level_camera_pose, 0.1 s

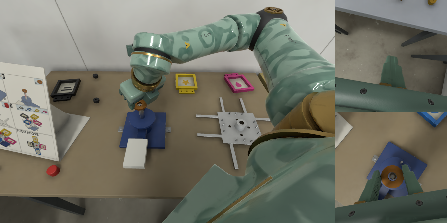R -91 337 334, -30 90 31, 73 1 69, 42. L -562 321 -234, -43 90 2, 4 0 100, 0. Base. Head -43 49. Camera 492, 0 76 65, 100 0 0
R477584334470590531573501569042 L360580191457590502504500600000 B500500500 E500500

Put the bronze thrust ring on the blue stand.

R477586333470590531573501569036 L359580191457590502504500600000
